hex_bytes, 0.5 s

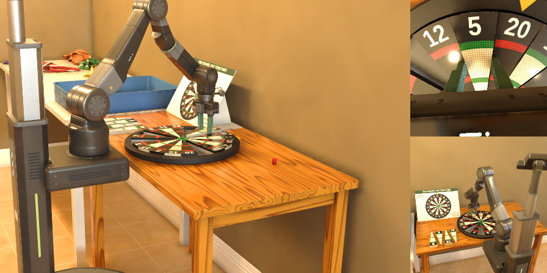R 12 649 2375, 0 100 0, 72 0 -70, 40. Base. Camera 700, 1 28 96, 100 -2 0

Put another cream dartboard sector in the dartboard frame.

8097FD821800800800821800800800
